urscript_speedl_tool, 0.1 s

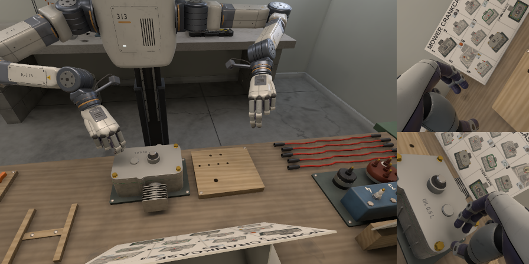R -247 460 478, 4 100 -4, 70 -5 -71, 19, tips 15 30 125, 24 64 125, 6 64 125, -10 40 66, -21 40 60. L 196 387 539, 15 94 -30, 29 25 92, 50, tips 15 -15 124, 24 -79 126, 6 -79 125, -10 -40 66, -21 -39 60. Base. Camera 604, 2 63 77, 100 -3 0

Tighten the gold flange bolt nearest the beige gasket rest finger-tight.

speedl(in_tool([-0.024, 0.030, -0.008, -0.02, 0.07, -0.69]), a=5) # right
rq_move(205) # right
set_thumb([0.000, 0.000, 0.000]) # right
set_index([0.000, 0.000, 0.000]) # right
set_middle([0.000, 0.000, 0.000]) # right
set_ring([0.000, 0.000, 0.000]) # right
set_little([0.000, 0.000, 0.000]) # right
speedl(in_tool([0.000, 0.000, 0.000, 0.00, 0.00, 0.00]), a=5) # left
rq_move(123) # left
set_thumb([0.000, 0.000, 0.000]) # left
set_index([0.000, 0.000, 0.000]) # left
set_middle([0.000, 0.000, 0.000]) # left
set_ring([0.000, 0.000, 0.000]) # left
set_little([0.000, 0.000, 0.000]) # left
set_base([0.000, 0.000, 0.00])
